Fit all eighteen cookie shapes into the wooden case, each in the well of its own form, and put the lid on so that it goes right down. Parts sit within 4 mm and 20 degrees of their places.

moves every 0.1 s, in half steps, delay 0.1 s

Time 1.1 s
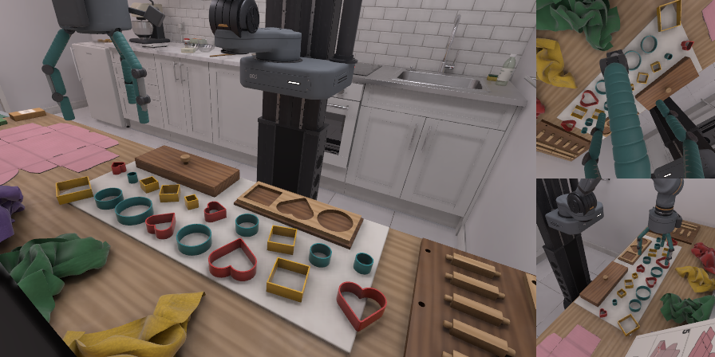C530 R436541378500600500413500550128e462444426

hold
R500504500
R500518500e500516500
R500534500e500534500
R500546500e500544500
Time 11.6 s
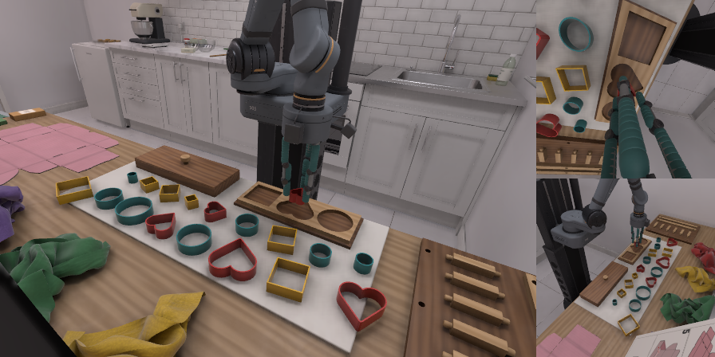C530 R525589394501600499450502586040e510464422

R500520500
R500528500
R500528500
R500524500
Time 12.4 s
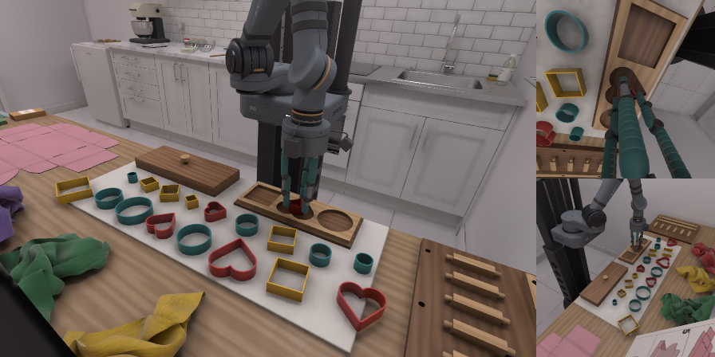C530 R526596394501600499450502586043e513469416

hold
hold
hold
R500476500
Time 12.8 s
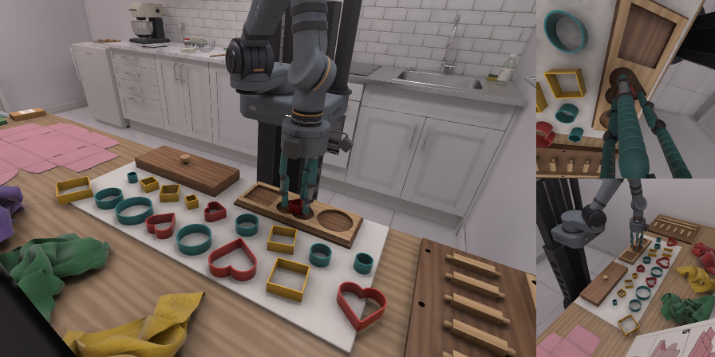C530 R526596394501600499450502586047e513469416

R494454500500502500500
R470452498500512500500
R440464493500526500516
R416480491502542500500
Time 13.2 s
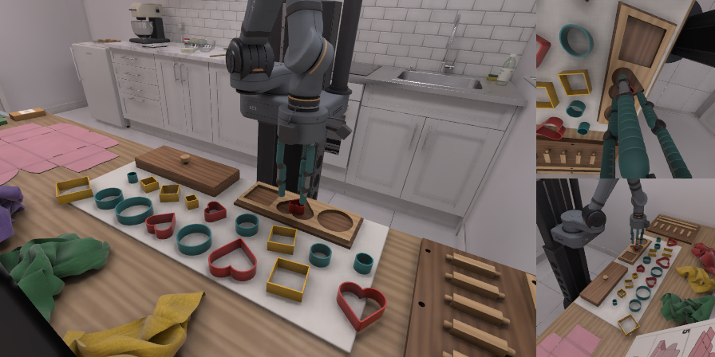C530 R519587393501600498458502591048e506463423

R406492491502556500500
R404498489502562500500
R404500489502564500500
R402502487500564500500
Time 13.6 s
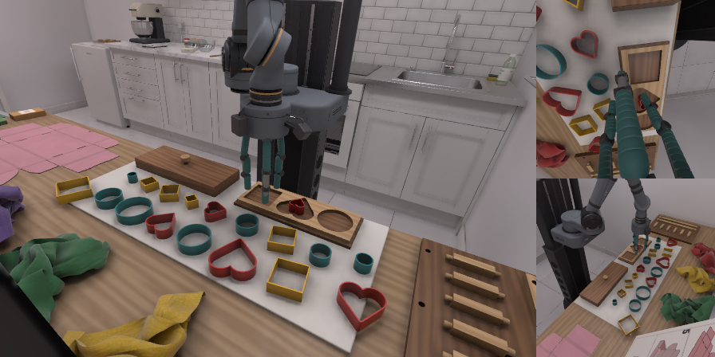C530 R499586391502600499501501600063e493463423

R404504487500562502500
R412510491502562502500
R424518491502562502500
R448526493500554502500
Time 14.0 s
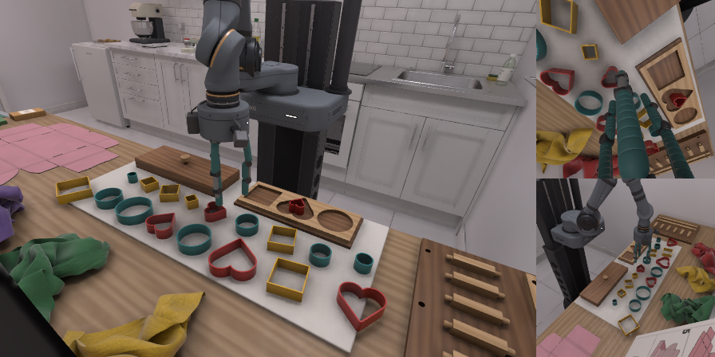C530 R480588389502600500546499589063e482465421

R472528496500542502500
R490520498500524502500
hold
R500500500
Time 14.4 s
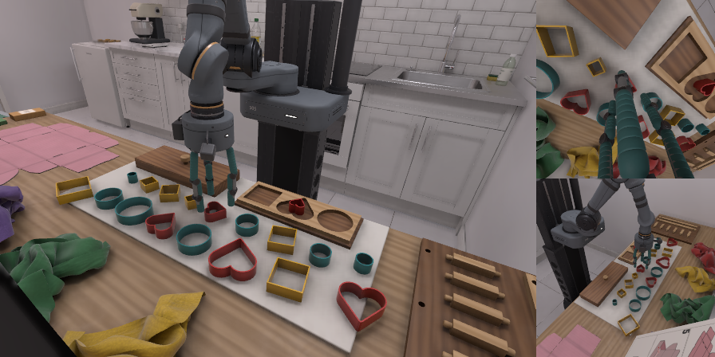C530 R476593388501600500563499577063e479468418

hold
hold
R502508500500498502500
R502516500498498504500
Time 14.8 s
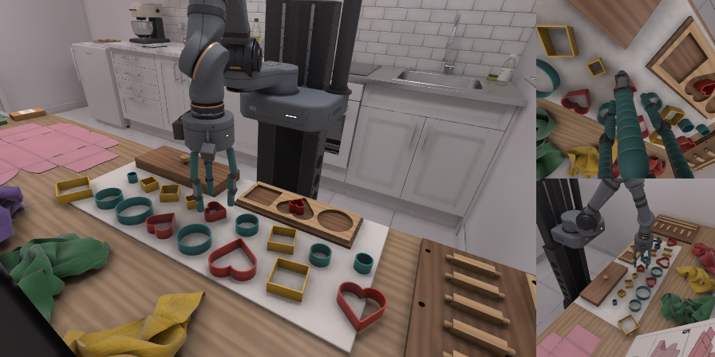C530 R476593388500600500563500578063e480468417

R500522500
R498524500
R498518502
R500510500500500500488
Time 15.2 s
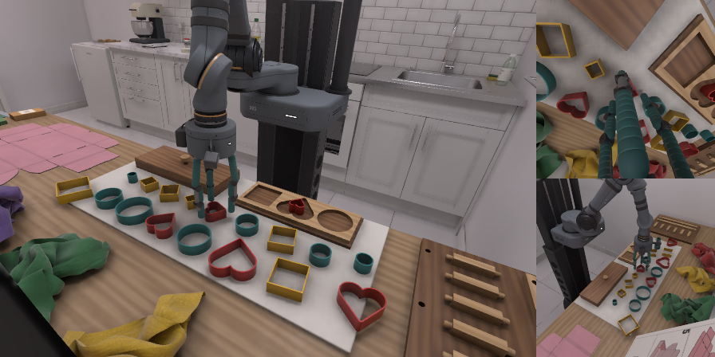C530 R476598388499600499562501578063e480470414

R500504500
hold
hold
R500500500500500500494
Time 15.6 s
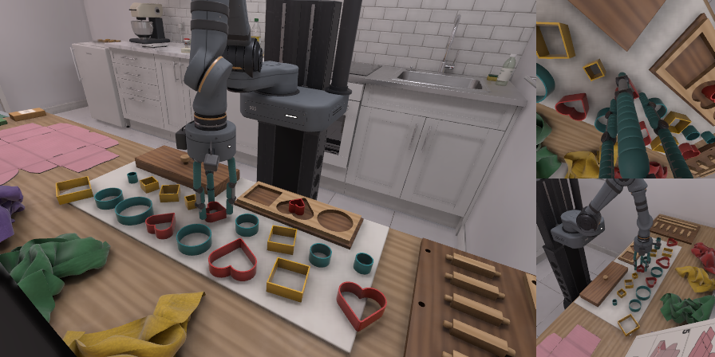C530 R476598388499600499562502578055e480471414

hold
R500496500
R500472500
R508446502500496500500
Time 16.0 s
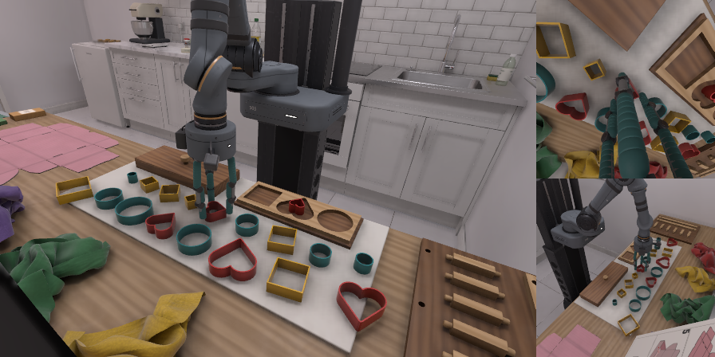C530 R476596388499600499562502578055e480469416

R540436507502476500500
R576444509502454500500
R602468509502438500500
R614486512502430498500
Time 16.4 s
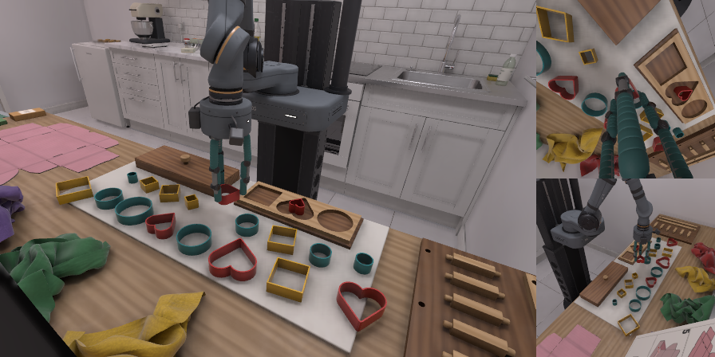C530 R490585390499600499537502593055e489462424

R616498514502428498500
R612500514500428498500
R610506514500428498500
R600510511502430498500e552510493
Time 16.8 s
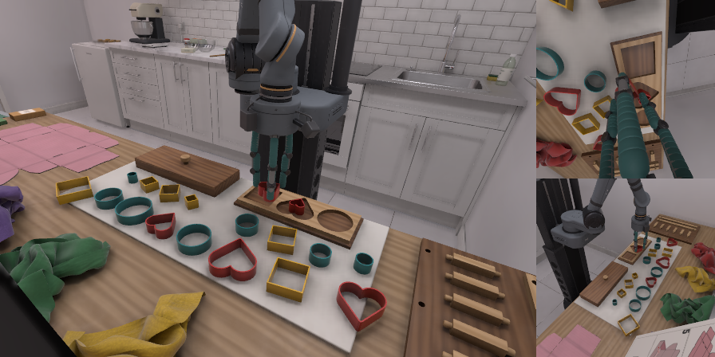C530 R514585392499600499485501599055e503461424

R576518509502438498500
R548524507500450496500
R524518502500470496500
hold
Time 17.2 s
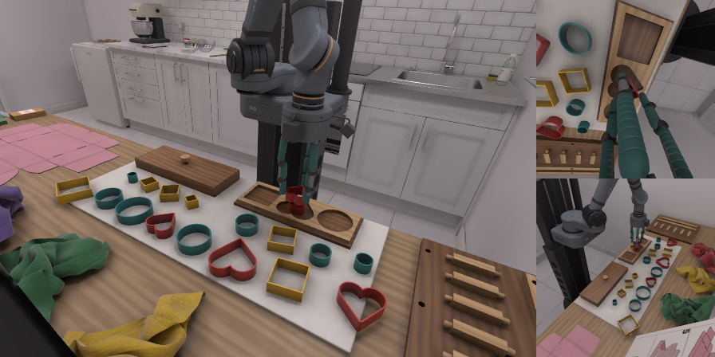C530 R525589394500600499450501587055e510464421

hold
hold
hold
hold
R498504498498498500500
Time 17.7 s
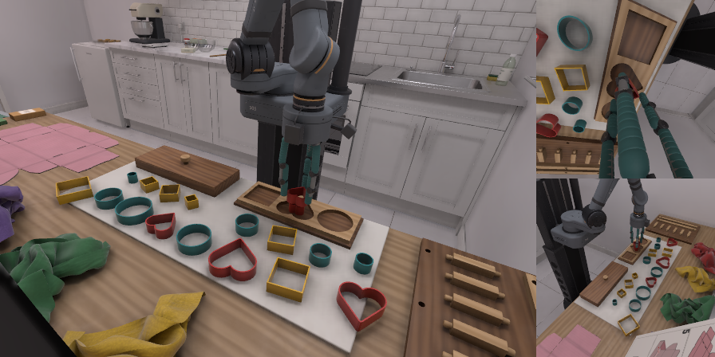C530 R526589394501600499450501586055e510464421

R498506498496496500500
R498508500
R500508500
R500508500
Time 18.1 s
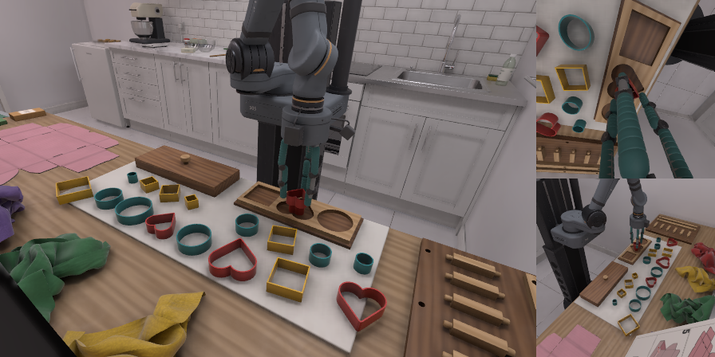C530 R525590394501600498448503585055e510465421

R500508500
R500508500
R500508500
R500508502
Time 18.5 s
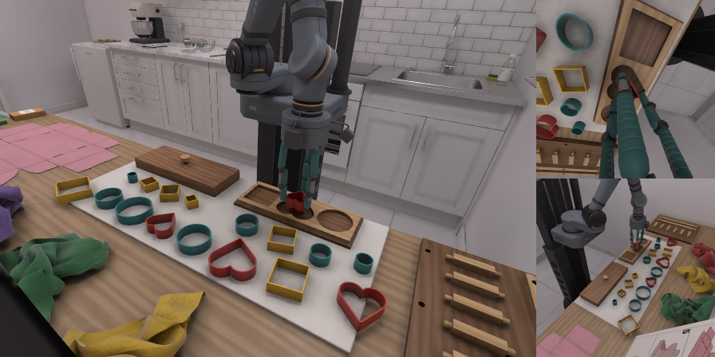C530 R525592393501600498448502585055e511466419

R500510502500502500500
R500510500
R500510500
R500510500
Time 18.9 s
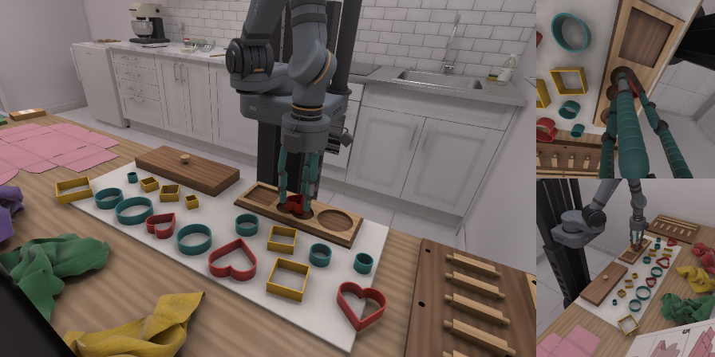C530 R525594394501600498449502586055e512467418

R500510500
R500510500
R500508500500500500510
R500504500500500500507
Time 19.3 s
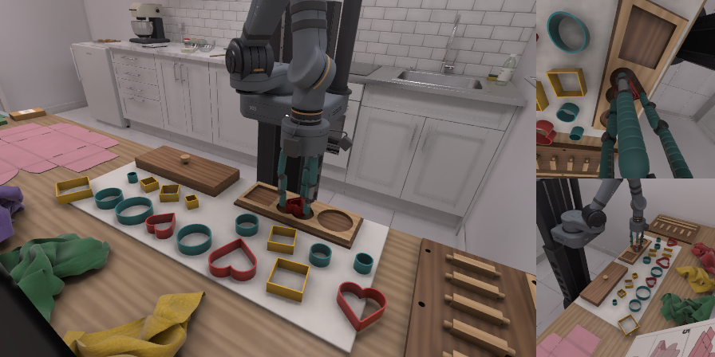C530 R525596394501600498449502586055e513468416

R500502500
hold
hold
hold
R500474500
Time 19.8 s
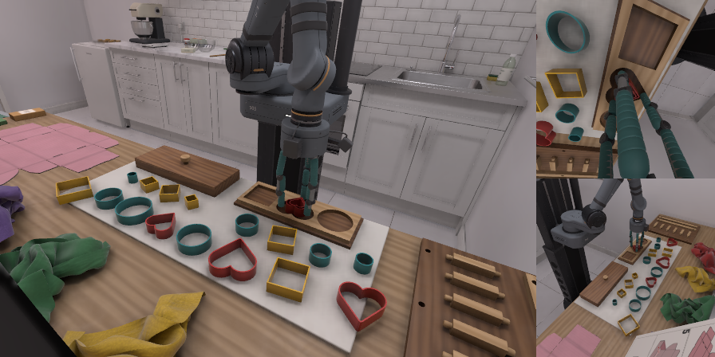C530 R525596394501600498449502586062e513469416

R494452500
R460454491
R424472481500500500516
R404486475500502500500
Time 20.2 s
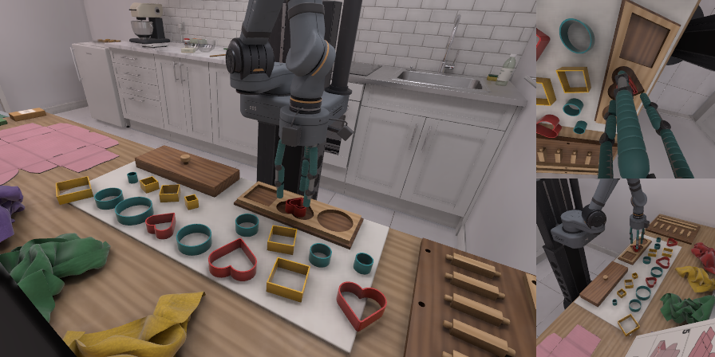C530 R520588393501600498449503586062e504464422

R400494475
R400498475502504502500
R400500475
R398502473500502502500
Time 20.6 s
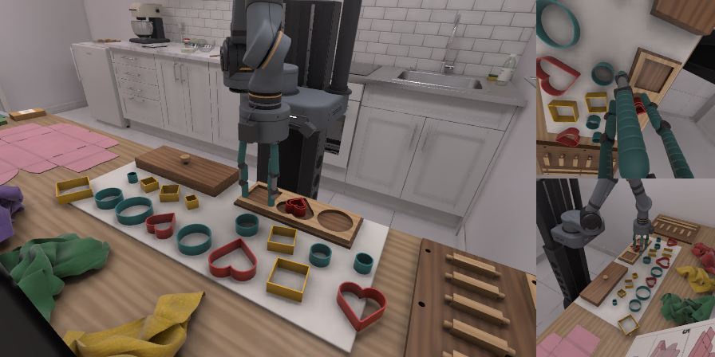C530 R499587387501600498451502587064e491465421

R398502475500502502500
R400500475500504502500
R400500475
R400500475500502502500
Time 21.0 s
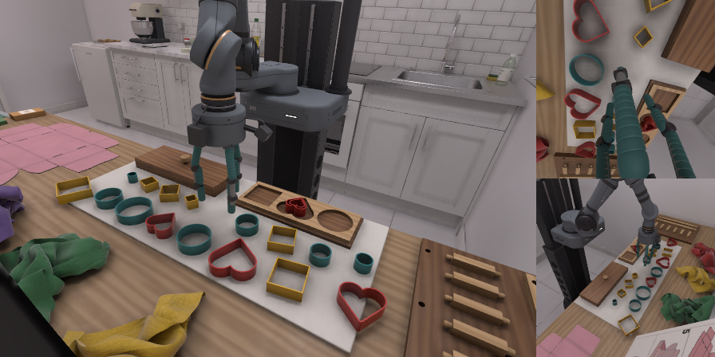C530 R477587382501600499452501588078e478468419

R400502475
R408506477500504502500
R416514479
R440522483
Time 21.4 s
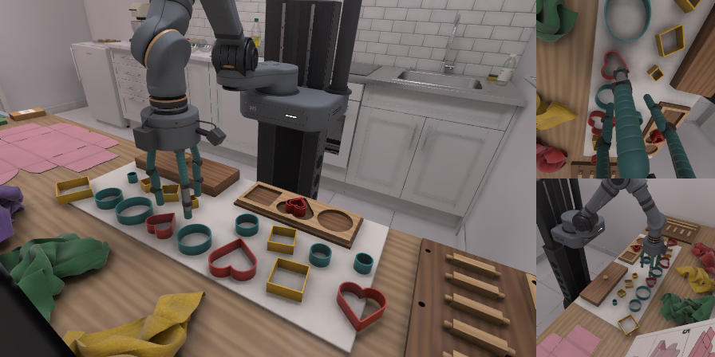C530 R456588377500600500454500589078e467473417

R464528489498502500500
R486520496
hold
R502500500500500502500
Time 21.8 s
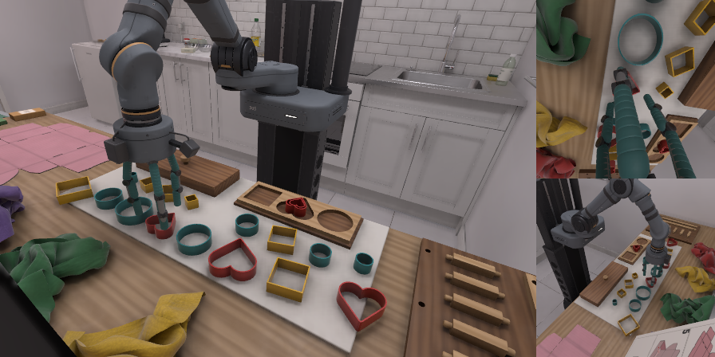C530 R449593375501600499455501589078e463477414

R502498500
hold
R500502500
R500508500
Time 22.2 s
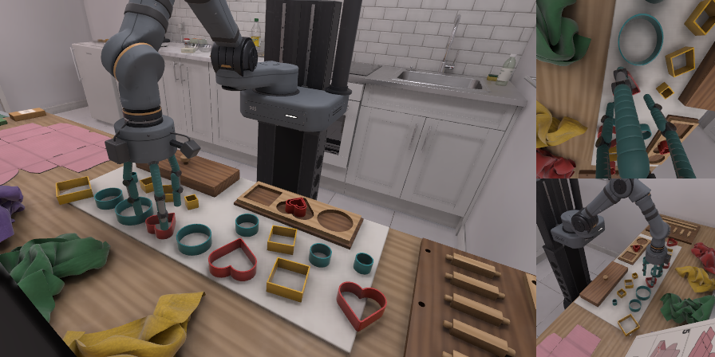C530 R449593375500600499455501589078e464477414

R500516500
R500522500
R500524502
R500518502
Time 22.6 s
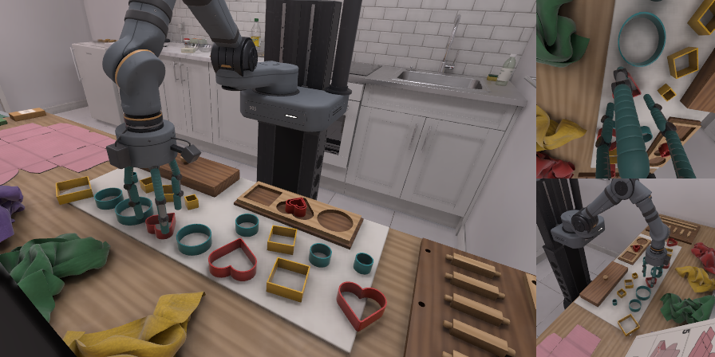C530 R449596375500600499455500589078e463479412

R500512500
hold
hold
hold
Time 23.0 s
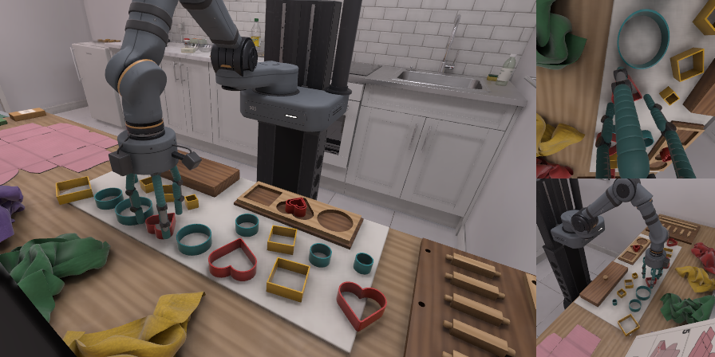C530 R449599375500600499455501589078e463480412

R500500500500500500487
hold
hold
hold
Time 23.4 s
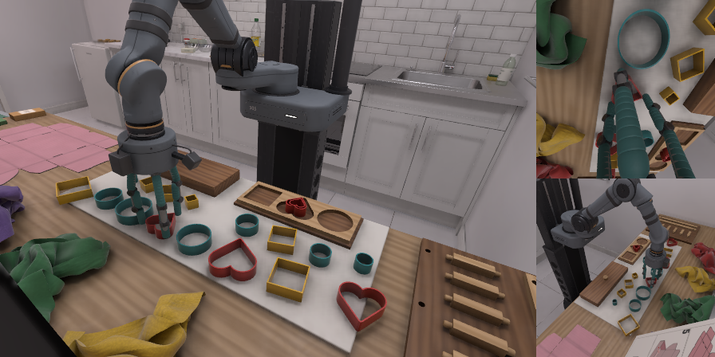C530 R449599375500600499455500589069e463480412

hold
hold
R500500500500500500494
hold
R500486500
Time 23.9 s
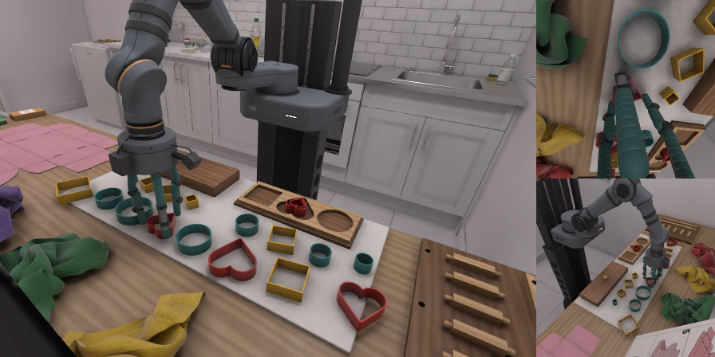C530 R449599375500600499455500589068e463480412

R500460500
R516442504
R546436511
R576450519500498500500
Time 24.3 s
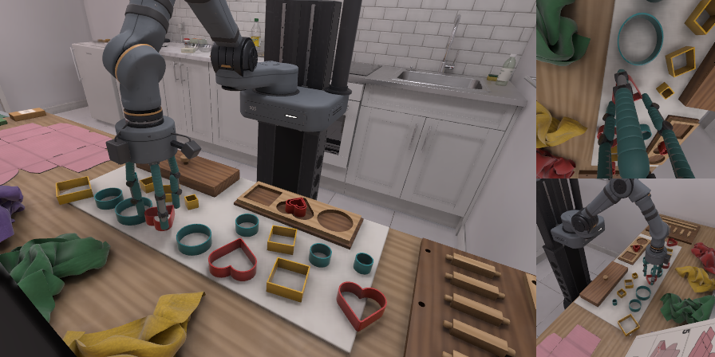C530 R452590376500600499455501589068e467473417

R594470523
R602490525
R604498526502498498500
R604500528
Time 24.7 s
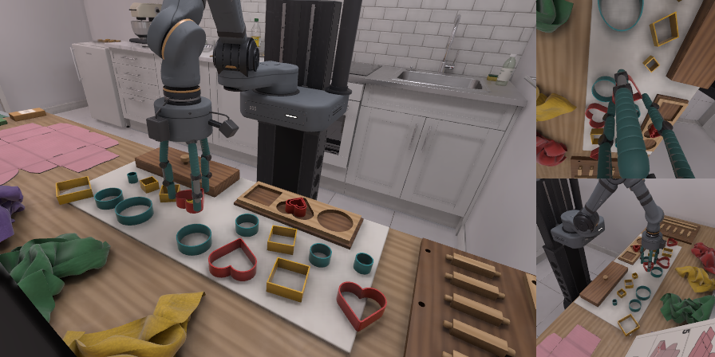C530 R472584380499600498454501589068e479466421

R604500528
R604500526500496498500
R602500525
R602500525
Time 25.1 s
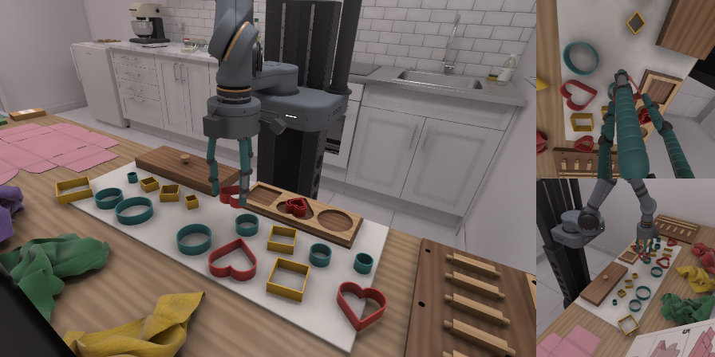C530 R494584386500600498452502588068e492463423

R602502525502498498500e554498505
R600504525e554500503
R594508523500496498500e554502501
R576516519
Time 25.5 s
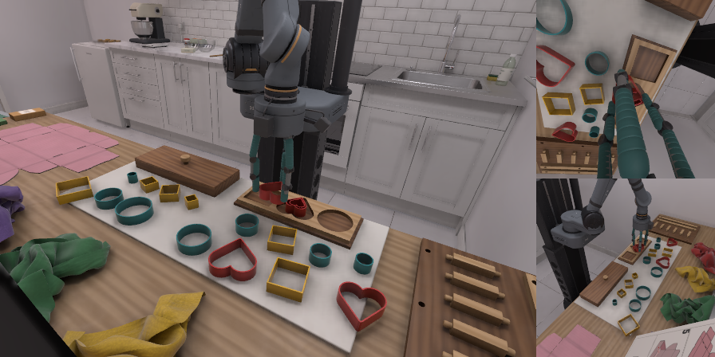C530 R516584391500600499451501587068e504462424

R550526515
R526522506
R510510502
R502502500
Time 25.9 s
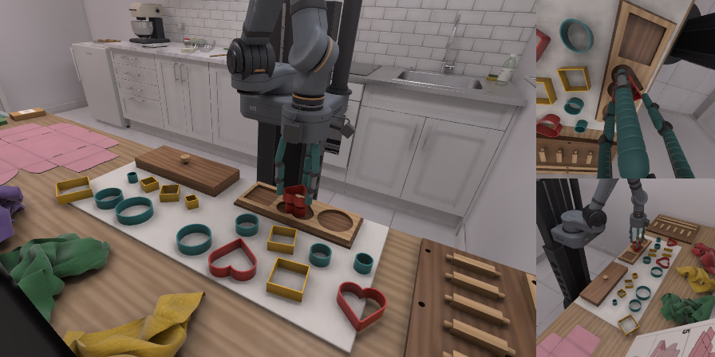C530 R525589394501600499450501587068e510464421

hold
hold
hold
R498504498502500502500
R498508498
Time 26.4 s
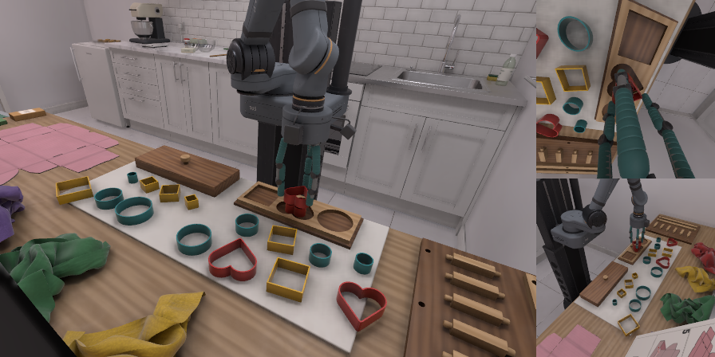C530 R525589394501600499450502587068e510465421

R500508498
R500508500
R500508502
R500508500
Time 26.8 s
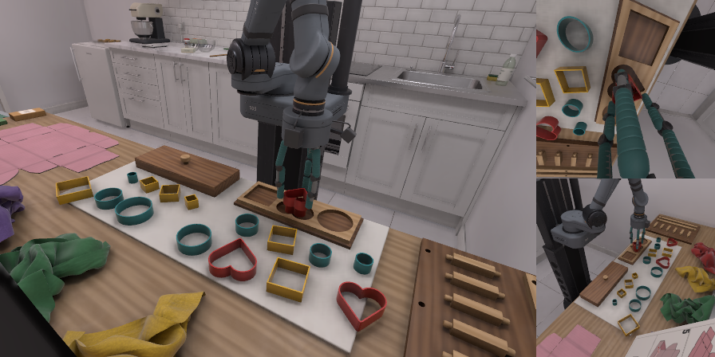C530 R525591393500600500450500587068e511466419

R500508500500498500500
R500510500
R502510502
R502508500
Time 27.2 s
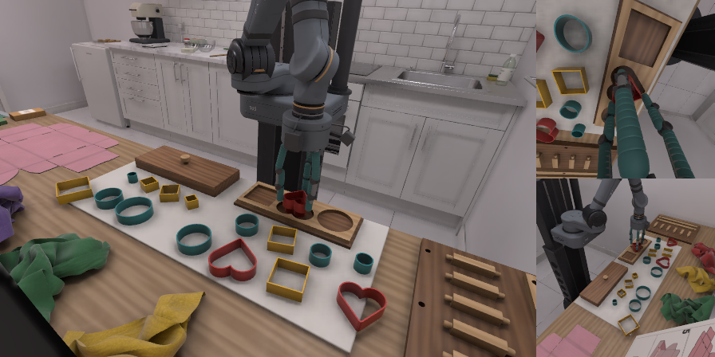C530 R525593393500600500449500586068e512467418

R500508500498498500500
R500510500
R500510500500500500500
R500510500
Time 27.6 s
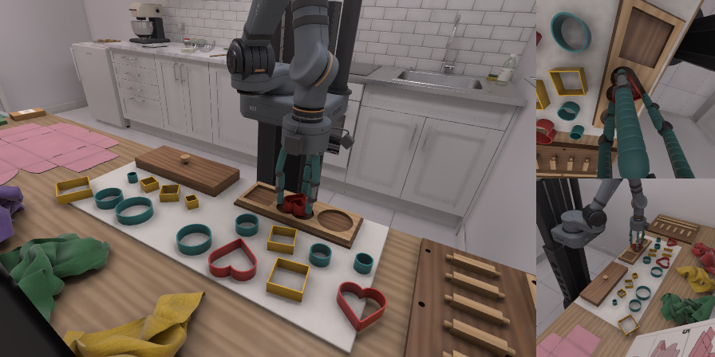C530 R525595394500600499449501586068e513468417

R500510500
R500508500500500500510
R500504500500500500507
R500500500
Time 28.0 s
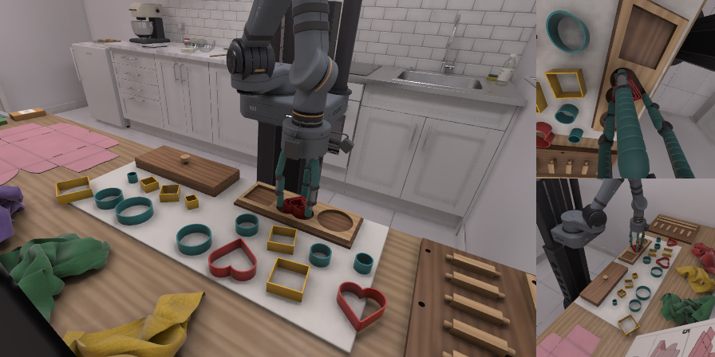C530 R525597394500600499449501586070e514469415

hold
hold
hold
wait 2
R500476500
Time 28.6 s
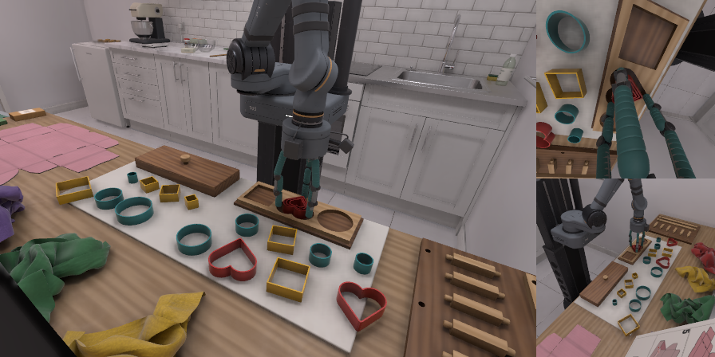C530 R525597394500600499449501586075e514469415

R494454500
R462454503500498500500
R426468505500494500466
R404484507500492500500
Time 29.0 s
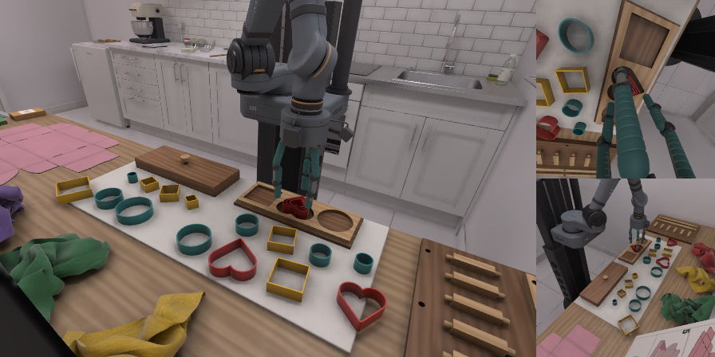C530 R520589394500600499448501585075e505463423

R400494507502492500500
R400498507502490502500
R400500507500490502500
R400500507500490502500
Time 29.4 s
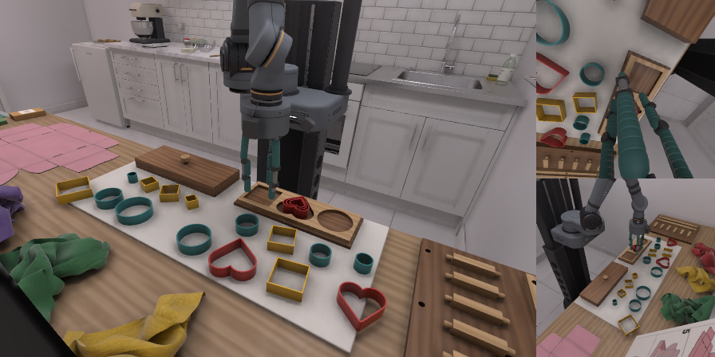C530 R499587395500600499442500581047e491463426

R398500507500490500500
R398500507500490500500
R400502507500490502500
R408506507500490502500
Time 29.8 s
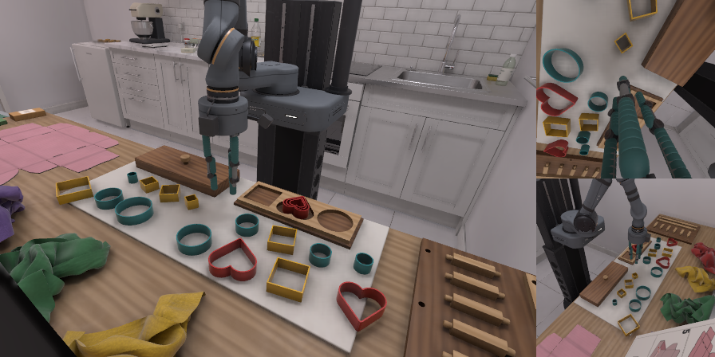C530 R477587397501600499436501577041e477463429

R418512505500490502500
R442522503500492502500
R464526501500494502500
R486518500500496502500
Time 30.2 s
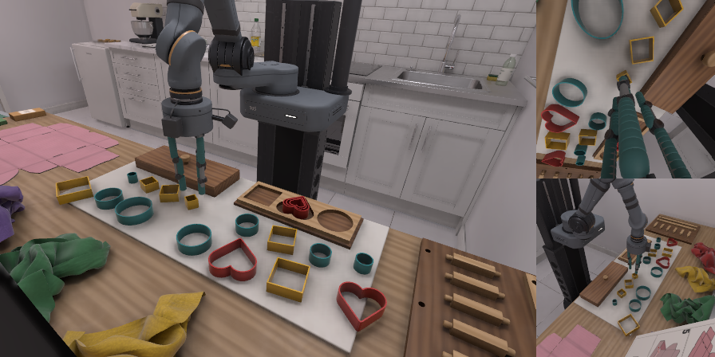C530 R461591398500600500431500573041e468467428

hold
hold
hold
R500508500498500500500
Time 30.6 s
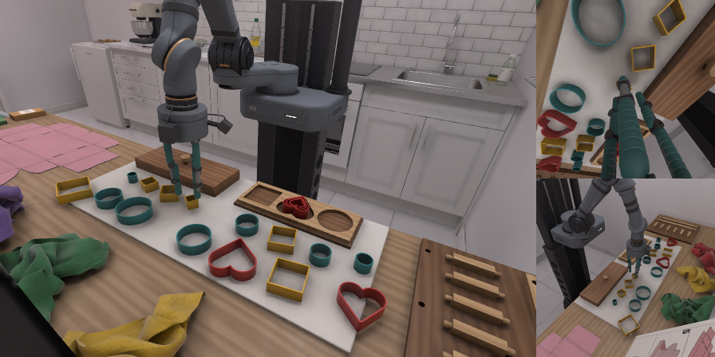C530 R460592398500600500430500572041e468467427

R500518500
R500524500500500498500
R500524500
R500520500
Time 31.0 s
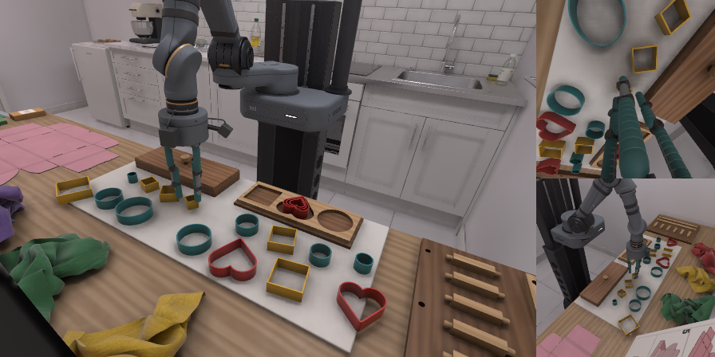C530 R460596398500600499430501572041e467470424

R500512500
hold
hold
R500500500500500500487
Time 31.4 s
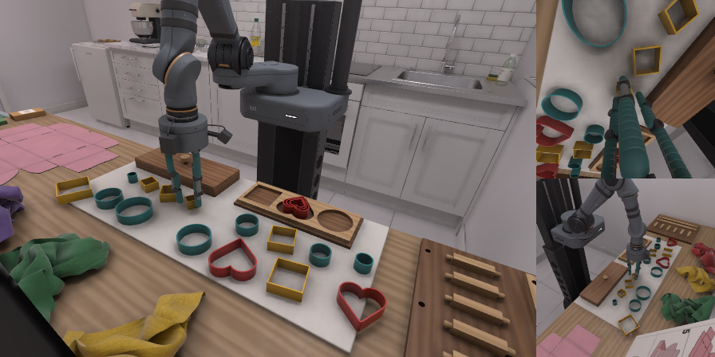C530 R460598398500600499430501572041e467471423

hold
hold
hold
hold
